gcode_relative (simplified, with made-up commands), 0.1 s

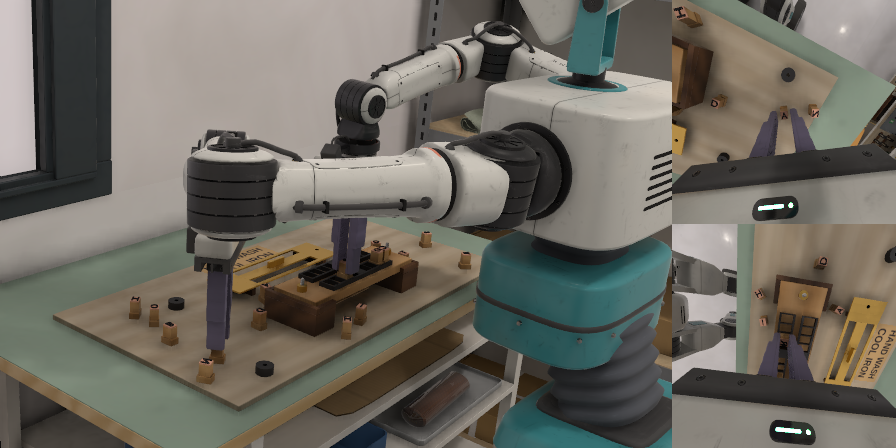R 392 65 91, 0 0 -100, 100 9 0, 15. L 391 333 50, 0 0 -100, -60 80 0, 24. Base. Camera -451 1110 615, 61 -73 -32, -75 -66 8

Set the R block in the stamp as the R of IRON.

T1 G91 G1 X0.1 Y0.0 Z-1.1 A0.0 B0.0 C0.0 S7.9
T2 G91 G1 X0.0 Y-0.1 Z-3.5
